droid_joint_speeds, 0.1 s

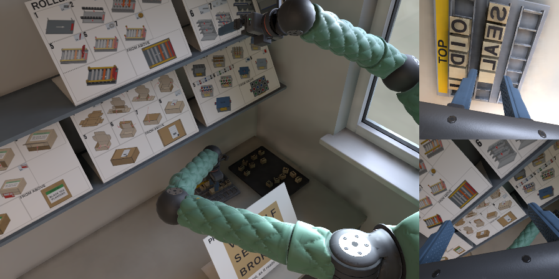R joints 115 -14 -52 80 56 -93 86, 589 441 945, 69 52 -51, 29 -84 -46, 110. L joints 83 58 -108 85 87 -65 -41, 812 516 64, 0 0 -100, -93 -36 0, 36. Torso joints 872. Base. Camera -372 643 1442, 74 -8 -67, -15 -99 -5

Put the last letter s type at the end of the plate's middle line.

[0.01, 0.00, 0.01, -0.02, 0.01, 0.00, -0.02, 0.00, 0.13, -0.18, -0.02, 0.12, 0.00, -0.10, -0.94, 0.67, -0.011, 0.000, 0.000, 0.00]
